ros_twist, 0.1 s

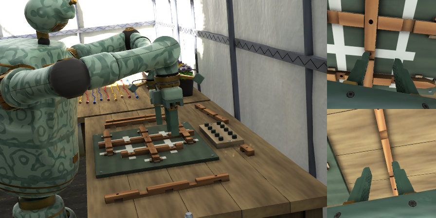R 521 -241 155, 0 0 -100, 33 -94 0, 37. L 423 217 68, 1 0 -100, -14 99 0, 42. Base. Camera 667 -1535 515, -12 97 -23, 99 10 -10

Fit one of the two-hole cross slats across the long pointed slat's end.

right_twist: {linear: {x: 0.000, y: 0.000, z: 0.000}, angular: {x: 0.00, y: 0.00, z: 0.00}}
right_gripper: {position: 0.037}
left_twist: {linear: {x: 0.114, y: 0.173, z: 0.010}, angular: {x: 0.07, y: -0.03, z: -0.82}}
left_gripper: {position: 0.042}
cmd_vel: {linear: {x: 0.000, y: 0.000}, angular: {z: 0.00}}
